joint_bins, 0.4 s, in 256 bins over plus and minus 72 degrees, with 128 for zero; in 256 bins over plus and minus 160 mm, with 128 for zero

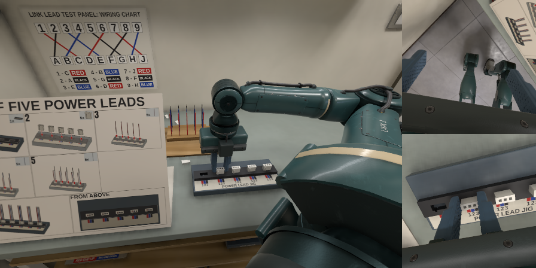R joints 90 86 -85 133 94 -94 84, 309 -331 51, 0 0 -100, -59 -80 0, 23. L joints 140 38 -120 85 -53 98 -141, 460 233 269, 0 0 -100, 0 -100 0, 110. Torso joints 259. Base. Head -43 35. Camera 94 -60 404, 60 -55 -58, -68 -73 0

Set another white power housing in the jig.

128 128 128 128 128 128 128 89 128 128 128 128 128 128 128 255 128 128 128 128 128 128
